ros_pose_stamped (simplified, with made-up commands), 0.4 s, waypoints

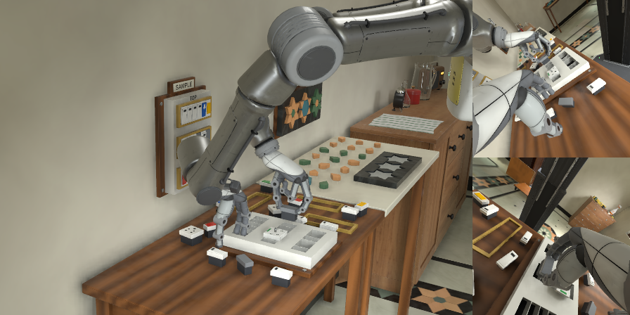R 489 34 97, 0 0 -100, -97 26 0, 39, tips 14 22 134, 26 77 136, 7 78 135, -11 46 60. L 583 264 101, 0 0 -100, 26 97 0, 68, tips 12 -9 134, 26 -93 136, 7 -93 136, -11 -43 72. Camera 269 1413 647, 25 -92 -29, -96 -26 2
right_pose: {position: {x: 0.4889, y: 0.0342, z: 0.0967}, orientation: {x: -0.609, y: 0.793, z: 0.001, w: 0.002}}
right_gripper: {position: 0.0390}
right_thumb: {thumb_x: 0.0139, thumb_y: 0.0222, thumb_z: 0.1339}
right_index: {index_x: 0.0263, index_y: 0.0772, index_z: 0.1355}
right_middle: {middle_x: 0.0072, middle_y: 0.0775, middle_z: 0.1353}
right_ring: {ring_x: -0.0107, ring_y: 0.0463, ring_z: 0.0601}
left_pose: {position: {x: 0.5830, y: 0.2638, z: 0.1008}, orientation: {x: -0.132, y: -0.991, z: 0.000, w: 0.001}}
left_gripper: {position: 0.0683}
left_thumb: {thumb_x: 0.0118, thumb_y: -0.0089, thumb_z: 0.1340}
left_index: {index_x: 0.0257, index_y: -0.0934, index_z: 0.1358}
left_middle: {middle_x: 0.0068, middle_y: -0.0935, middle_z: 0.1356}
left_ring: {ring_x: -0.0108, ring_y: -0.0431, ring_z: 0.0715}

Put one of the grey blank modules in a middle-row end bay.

right_pose: {position: {x: 0.4897, y: 0.0344, z: 0.0835}, orientation: {x: -0.609, y: 0.793, z: 0.003, w: 0.004}}
right_gripper: {position: 0.0245}
right_thumb: {thumb_x: 0.0149, thumb_y: 0.0540, thumb_z: 0.1250}
right_index: {index_x: 0.0236, index_y: 0.0613, index_z: 0.1312}
right_middle: {middle_x: 0.0067, middle_y: 0.0615, middle_z: 0.1301}
right_ring: {ring_x: -0.0107, ring_y: 0.0457, ring_z: 0.0602}
left_pose: {position: {x: 0.5830, y: 0.2640, z: 0.1007}, orientation: {x: -0.132, y: -0.991, z: 0.008, w: 0.003}}
left_gripper: {position: 0.0688}
left_thumb: {thumb_x: 0.0120, thumb_y: -0.0082, thumb_z: 0.1339}
left_index: {index_x: 0.0257, index_y: -0.0935, index_z: 0.1358}
left_middle: {middle_x: 0.0067, middle_y: -0.0936, middle_z: 0.1356}
left_ring: {ring_x: -0.0108, ring_y: -0.0431, ring_z: 0.0716}
